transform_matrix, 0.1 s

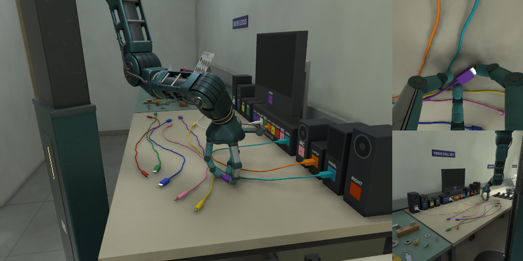R 178 -343 867, 0 0 -100, -98 -22 0, 35, tips 0 -18 153, 37 22 152, -14 8 154. Base. Camera -306 -850 1210, 58 75 -30, 79 -62 -3
matrix: 0.220 -0.976 -0.003 0.178 -0.976 -0.220 -0.005 -0.343 0.004 0.004 -1.000 0.867; gripper: 0.035; thumb: 0.000 -0.018 0.153; index: 0.037 0.022 0.152; middle: -0.014 0.008 0.154
base: 0.000 0.000 0.000

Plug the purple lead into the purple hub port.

matrix: 0.220 -0.976 -0.001 0.179 -0.976 -0.220 -0.007 -0.344 0.007 0.002 -1.000 0.865; gripper: 0.033; index: 0.037 0.021 0.152; middle: -0.013 0.007 0.154
